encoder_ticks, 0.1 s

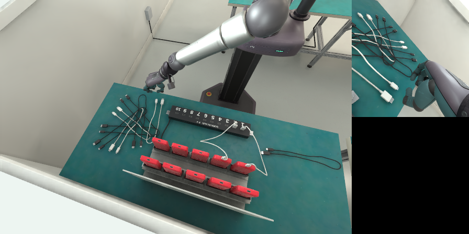R joints 13 69 -48 98 -52 -17 104, 414 -453 55, 1 -8 -100, 31 -95 8, 10, tips 18 30 106, 17 65 108, 6 44 75, -10 40 66, -21 39 60. Torso joints 746. Base. Camera 855 -162 754, -42 -18 -89, -29 96 -6
2192,2836,1498,3159,1461,1858,3232,10,18,30,106,17,65,108,6,44,75,-10,40,66,-21,39,60,746,0,0,2048

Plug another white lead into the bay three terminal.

2191,2838,1498,3160,1472,1856,3224,10,17,29,106,17,65,108,6,44,75,-10,40,65,-21,39,60,746,0,0,2048
